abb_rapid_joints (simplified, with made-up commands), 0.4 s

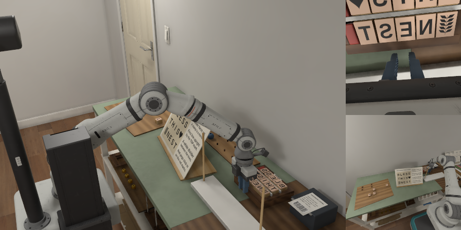R joints 114 54 72 0 53 -21, -211 -613 46, -1 0 -100, -100 4 1, 20. Torso joints 546. Base. Camera -1149 73 978, 82 -35 -46, -42 -91 -5
MoveAbsJ [113.7,54.5,71.7,-0.5,53.4,-20.9], v10, fine, tool0;
g_MoveTo 19.9;
Set_torso [545.8];
Set_base [0.0,0.0,0.0];

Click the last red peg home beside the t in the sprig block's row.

MoveAbsJ [113.1,51.9,64.7,-0.3,63.1,-20.4], v200, fine, tool0;
g_MoveTo 73.4;
Set_base [-0.2,0.0,0.0];
